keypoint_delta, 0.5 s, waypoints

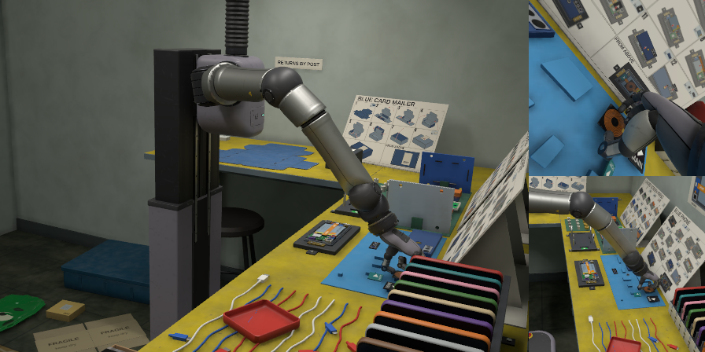R 323 506 1159, 0 100 1, 91 0 -42, 24, tips 13 14 90, 14 65 91, 5 37 55, -8 34 49. Base. Camera 515, 1 24 97, 100 -4 0

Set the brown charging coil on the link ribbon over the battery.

R476480549513499493486499506t499504499i501496499m500501499r499501498
